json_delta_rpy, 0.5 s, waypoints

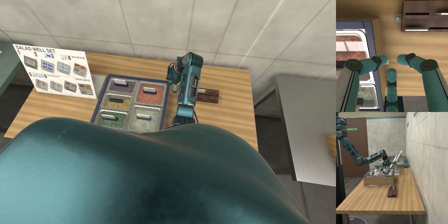R 496 214 168, -3 -1 -100, -16 -99 2, 22, tips 0 -19 153, 17 10 153, -17 10 153. Base. Camera 82 29 846, 35 20 -91, 49 -87 0

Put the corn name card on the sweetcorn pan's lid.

{"arm": {"position": {"x": 65.2, "y": -51.7, "z": -56.1}, "rotation": {"roll": 0.8, "pitch": -2.0, "yaw": 0.0}, "thumb": {"thumb_x": 0.0, "thumb_y": -0.3, "thumb_z": 0.1}, "index": {"index_x": 0.2, "index_y": -0.3, "index_z": 0.2}, "middle": {"middle_x": 0.3, "middle_y": 0.4, "middle_z": 0.0}}}
